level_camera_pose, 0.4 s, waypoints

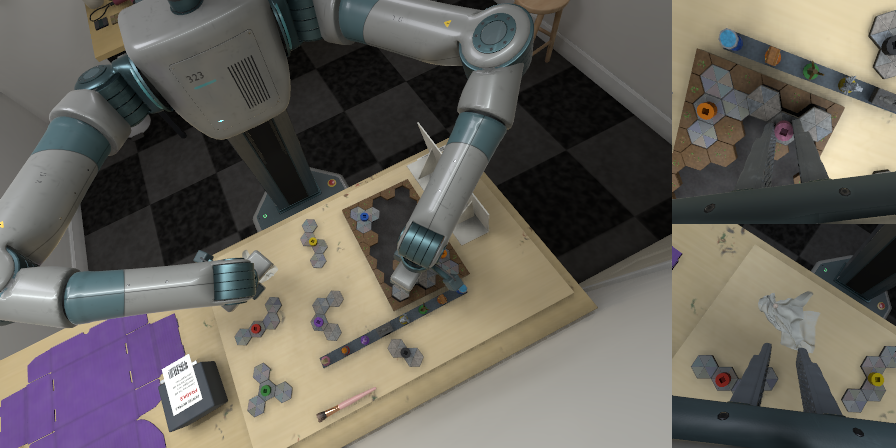R -319 744 169, -27 94 22, 63 0 77, 34. L 81 794 178, 1 100 0, -59 1 -81, 23. Base. Camera 1700, -13 91 38, 99 14 0
R420686292473594522563500577034 L520699295501600500441501419023 B500500500

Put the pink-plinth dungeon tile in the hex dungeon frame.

L520703295500600500443501418000
